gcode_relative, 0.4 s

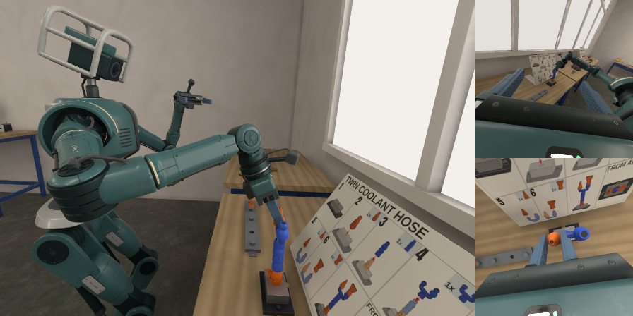R 524 -484 192, 42 -13 -90, -32 -95 -1, 25. L 408 132 461, 30 -95 -7, -95 -30 4, 110. Base. Camera 284 -912 455, 28 93 -24, 96 -28 3

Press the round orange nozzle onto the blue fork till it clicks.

T1 G91 G1 X0.5 Y-0.3 Z-7.5 A0.0 B0.0 C0.0 S0.4
